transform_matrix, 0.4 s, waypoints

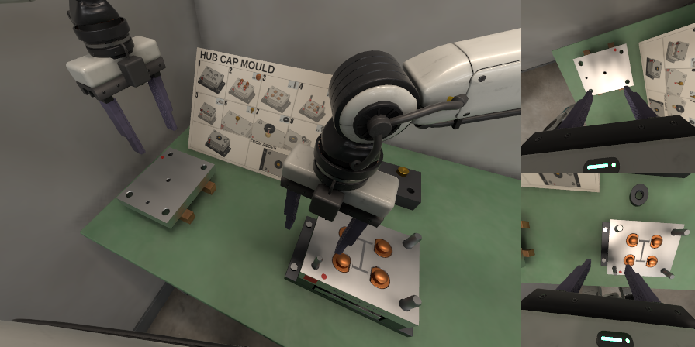R 326 -65 159, -2 -1 -100, -39 -92 1, 81. L 478 270 216, -2 -3 -100, 90 -43 -1, 75. Base. Head 7 50. Camera 146 9 526, 63 7 -77, 12 -99 0
right matrix: 0.921 -0.389 -0.015 0.326 -0.389 -0.921 -0.006 -0.065 -0.012 0.012 -1.000 0.159; gripper: 0.081
left matrix: 0.432 0.902 -0.024 0.478 0.901 -0.432 -0.035 0.270 -0.042 -0.006 -0.999 0.216; gripper: 0.075
base: 0.000 0.000 0.000
head: 0.116 0.881

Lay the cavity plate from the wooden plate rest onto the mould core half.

right matrix: 0.985 -0.020 0.172 0.347 -0.019 -1.000 -0.009 0.030 0.172 0.006 -0.985 0.138
left matrix: 0.821 0.569 -0.041 0.548 0.569 -0.822 -0.033 0.300 -0.053 0.004 -0.999 0.147; gripper: 0.062
head: 0.113 0.881
